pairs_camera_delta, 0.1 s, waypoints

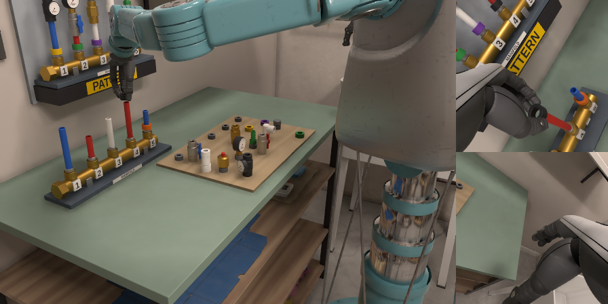R 423 -339 1350, 1 91 42, -64 -32 70, 96, tips 15 -12 123, 21 106 124, 4 106 125. L -268 -153 1112, 1 91 42, 57 34 -75, 21, tips 15 -27 125, 21 -63 125, 4 -63 125. Base. Camera 529, -1 -91 -42

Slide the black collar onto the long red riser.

R: position x=+0 y=+0 z=+0 | L: position x=+2 y=+7 z=+4 rotation rx=+0.3 ry=+0.8 rz=+0.2 grip=-15 thumb thumb_x=+0 thumb_y=-14 thumb_z=-4 index index_x=-1 index_y=+7 index_z=-3 middle middle_x=+1 middle_y=+3 middle_z=-1 | base forward=+0 left=+0 turn_left=-0.1
